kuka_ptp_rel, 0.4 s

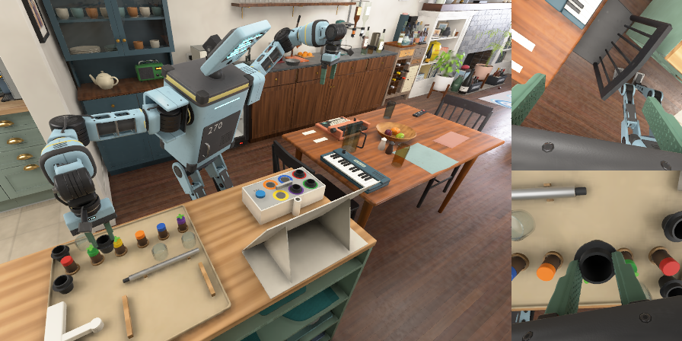R joints 91 111 -74 93 96 -88 -2, 247 -691 143, 1 -1 -100, -25 -97 0, 35. L joints 3 129 31 87 127 -100 16, 425 440 389, 0 0 -100, 0 -100 0, 110. Torso joints 463. Base. Camera 899 -831 756, -47 66 -58, 81 59 1

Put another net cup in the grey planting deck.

R: PTP_REL {A1 2.01, A2 -2.85, A3 1.37, A4 14.63, A5 -1.01, A6 -1.98, A7 16.95}
R: GRIP(0.7)
L: PTP_REL {A1 -0.30, A2 -0.03, A3 -0.08, A4 0.12, A5 -0.04, A6 0.22, A7 0.03}
SET_torso({t1 1.3})
